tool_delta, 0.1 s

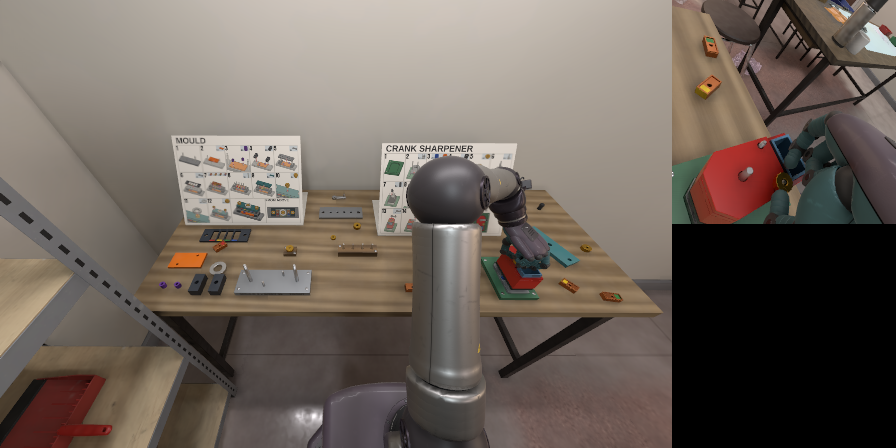R 484 545 398, 8 100 -3, 62 -7 -78, 12, tips 17 28 106, 18 65 108, 6 45 63, -10 42 56, -22 42 51. Base. Head 0 45. Camera 1417, 0 71 71, 100 0 0

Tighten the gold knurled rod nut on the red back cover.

R500500500499499423501t500499500i499501500m500498506r500499504l500499504 B500500500
